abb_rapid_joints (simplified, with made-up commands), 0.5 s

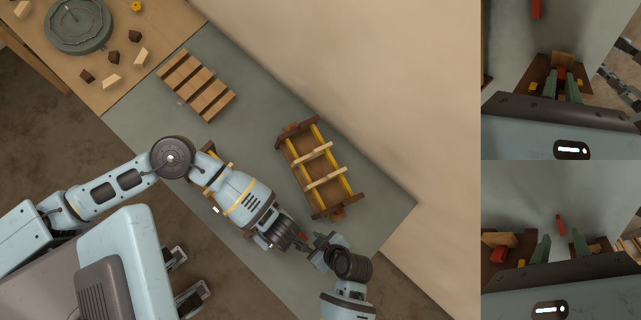R joints 92 36 -75 78 96 -77 -59, 561 -159 70, -6 42 -90, -99 -13 1, 41. L joints 119 -2 -107 76 -78 84 -5, 473 -40 110, -3 16 -99, -99 -16 0, 17. Torso joints 454. Base. Camera 385 -32 1137, 14 19 -97, 81 -59 0
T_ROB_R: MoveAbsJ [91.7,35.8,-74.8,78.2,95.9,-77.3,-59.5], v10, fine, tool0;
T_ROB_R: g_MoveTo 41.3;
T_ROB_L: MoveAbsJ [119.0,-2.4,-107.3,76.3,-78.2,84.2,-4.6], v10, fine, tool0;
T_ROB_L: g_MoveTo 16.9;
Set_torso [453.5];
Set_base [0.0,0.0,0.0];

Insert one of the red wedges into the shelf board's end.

T_ROB_R: MoveAbsJ [90.9,34.7,-77.2,77.4,95.1,-74.2,-59.8], v60, fine, tool0;
T_ROB_R: g_MoveTo 41.8;
T_ROB_L: MoveAbsJ [119.1,-2.5,-107.3,76.3,-78.2,84.4,-5.0], v10, fine, tool0;
T_ROB_L: g_MoveTo 31.9;
Set_base [0.0,0.2,0.0];
